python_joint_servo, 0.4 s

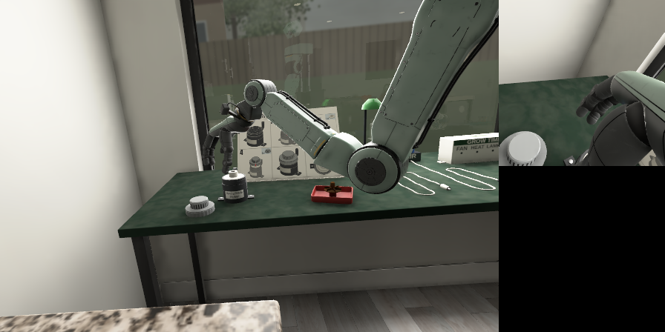R joints 1 15 112 3 -80 16, 681 29 918, 18 20 -96, 97 -22 13, 75, tips 19 8 149, 31 102 150, 8 102 150, -13 49 79. Torso joints 615. Base. Camera 83 564 1104, 63 -73 -25, -77 -63 -9
arm.servo_j([0.021, 0.258, 1.948, 0.048, -1.396, 0.279])
arm.gripper.move(0.075)
arm.move_thumb(0.019, 0.008, 0.149)
arm.move_index(0.031, 0.102, 0.150)
arm.move_middle(0.008, 0.102, 0.150)
arm.move_ring(-0.013, 0.049, 0.079)
torso.move(0.615)
base.move(0.000, 0.000, 0.000)

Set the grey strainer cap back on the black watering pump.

arm.servo_j([0.007, 0.344, 1.835, 0.136, -1.440, 0.014])
arm.gripper.move(0.074)
arm.move_thumb(0.019, 0.009, 0.149)
arm.move_ring(-0.013, 0.049, 0.080)
